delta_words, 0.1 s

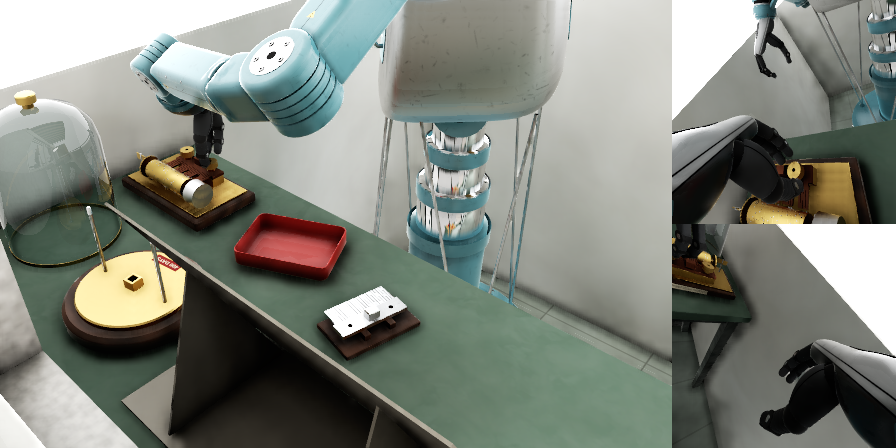R -68 522 1274, 0 100 0, -98 0 22, 55, tips 15 12 124, 21 82 126, 4 82 125. L -224 533 982, 0 100 -1, -10 -1 -100, 32, tips 15 -23 125, 24 -70 125, 6 -70 126. Base. Camera 617, -1 57 82, 100 1 0

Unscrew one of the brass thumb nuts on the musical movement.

R right 0 open 1t500499500i500501500m500500500 L down 1 away 1 tipaway 1 cw 26t500499500i500500500m500500500
